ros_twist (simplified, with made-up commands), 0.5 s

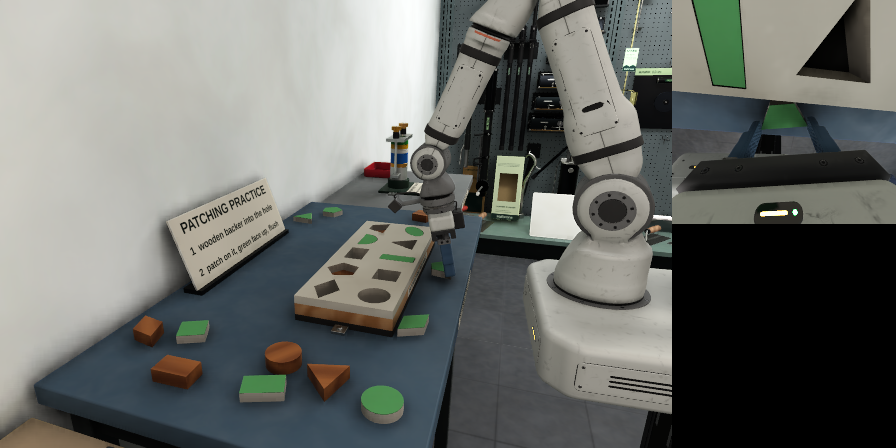R 327 -72 27, -21 -2 -98, 13 -99 0, 66. Base. Camera 294 863 420, 27 -91 -32, -96 -28 -1

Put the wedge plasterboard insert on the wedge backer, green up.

twist: {linear: {x: 0.080, y: -0.055, z: 0.119}, angular: {x: 0.00, y: -0.01, z: -0.06}}
gripper: {position: 0.062}
cmd_vel: {linear: {x: 0.000, y: 0.000}, angular: {z: 0.000}}
